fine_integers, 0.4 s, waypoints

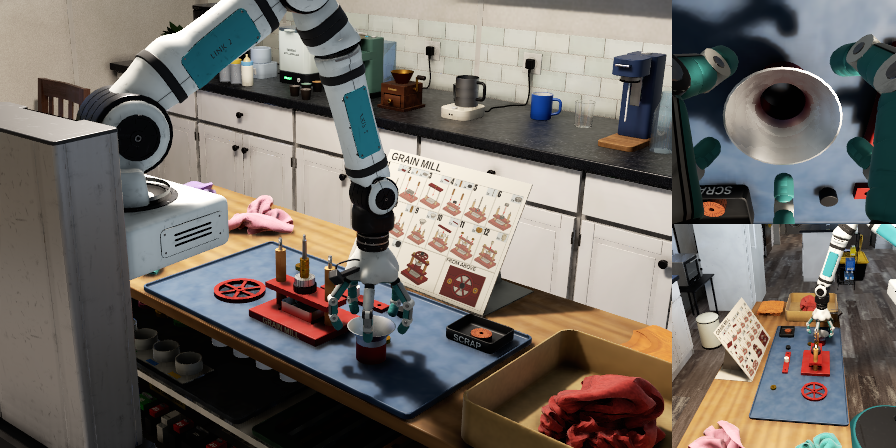R 477 -153 85, 0 0 -100, 86 52 0, 107, tips 0 -62 147, 59 -19 147, 36 50 146, -36 50 146, -59 -19 146. Base. Camera -710 -1021 804, 73 59 -34, 63 -78 0
47710,-15311,8501,-15411,-27349,17,10702,0,-6163,14670,5886,-1928,14664,3624,4970,14644,-3619,4959,14650,-5894,-1924,14634,0,0,0

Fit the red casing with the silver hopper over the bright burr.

47704,-15367,4131,-15421,-27364,23,10728,0,-6151,14668,5851,-1898,14662,3601,4949,14638,-3625,4946,14647,-5861,-1894,14632,0,3,0
